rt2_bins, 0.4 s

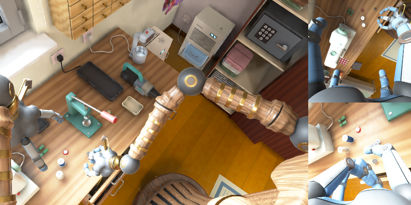R 549 358 135, 54 35 -77, -64 -42 -64, 0, tips 0 34 120, 27 0 179, 0 0 154, -27 0 179. L 622 526 570, 0 0 -100, 0 -100 0, 195, tips 0 110 179, 110 0 179, 0 -110 179, -110 0 179. Camera 290 493 1338, 24 -43 -87, -60 -77 22

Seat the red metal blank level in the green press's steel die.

0 162 140 98 132 124 156 255 128 128 128 128 128 128 128 124 120 128 128 128 128 128 128 128 128 128 0 128 128 128 128 128 128 128 128 128 128 128 128
